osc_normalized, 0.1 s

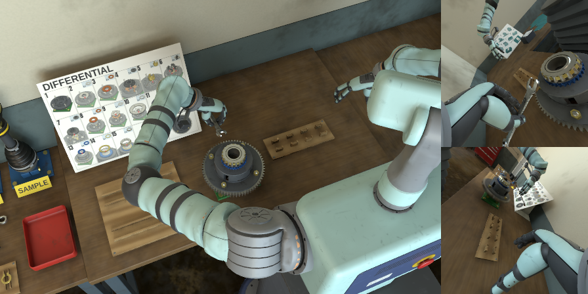R 421 -270 153, 0 1 -100, 50 87 1, 81, tips 13 -8 104, 18 86 105, 4 86 105. L 506 139 150, -2 -5 -100, 6 100 -6, 9, tips 13 -28 104, 18 -50 106, 4 -48 104. Base. Camera -170 375 1180, 49 -18 -85, -37 -93 -1

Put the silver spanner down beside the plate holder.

[0.000, 0.002, 0.001, 0.000, 0.000, 0.000, -0.99, 0.000, 0.000, 0.000, 0.000, 0.000, 0.000, 0.000, 0.000, 0.000, -0.015, 0.095, 0.006, 0.000, 0.000, 0.000, 1.00, 0.000, 0.000, 0.000, 0.000, 0.000, 0.000, 0.000, 0.000, 0.000, 0.000, 0.000, 0.000]
